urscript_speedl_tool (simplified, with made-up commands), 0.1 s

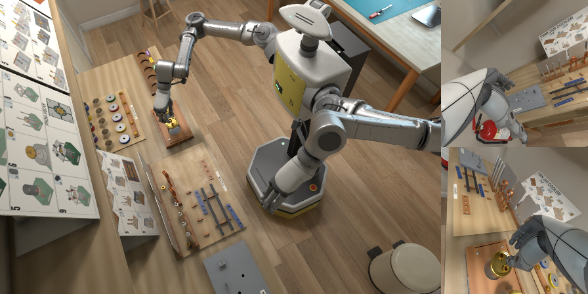R -338 1064 826, 1 100 0, -35 0 -94, 25, tips 15 30 134, 25 72 136, 7 70 135, -11 44 71. L 109 775 313, 0 100 0, 78 0 63, 104, tips 9 10 133, 25 -112 135, 6 -113 136, -11 -113 131. Base. Camera 2061, -7 85 52, 100 8 0

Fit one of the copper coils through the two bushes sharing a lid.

right: speedl(in_tool([0.000, 0.000, 0.000, 0.00, 0.00, 0.00]), a=5)
right: rq_move(137)
right: set_thumb([-0.018, -0.125, -0.007])
right: set_index([-0.031, 0.124, -0.014])
right: set_middle([0.003, -0.083, -0.198])
right: set_ring([0.000, 0.000, 0.000])
left: speedl(in_tool([0.000, 0.000, 0.000, 0.00, 0.00, 0.00]), a=5)
left: rq_move(0)
left: set_thumb([0.000, 0.000, 0.000])
left: set_index([0.000, 0.000, 0.000])
left: set_middle([0.000, 0.000, 0.000])
left: set_ring([0.000, 0.000, 0.000])
set_base([0.000, 0.000, 0.00])
